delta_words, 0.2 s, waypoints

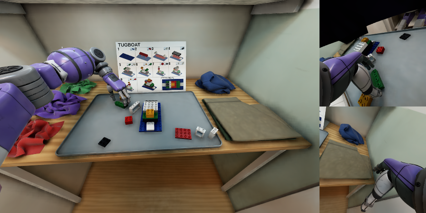R 451 204 161, 0 100 0, 48 0 88, 96, tips 15 -12 123, 21 106 124, 4 106 125, -13 107 122. L -209 332 451, 0 100 0, -88 0 47, 72, tips 15 -3 124, 24 -89 125, 6 -90 125, -10 -40 66. Base. Head 21 39. Camera 370, 0 63 77, 100 0 0

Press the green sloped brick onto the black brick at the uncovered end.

R up 1 L down 12 ccw 1 open 1t500500500i500500501m500500500r500500499 B501500500 E499500
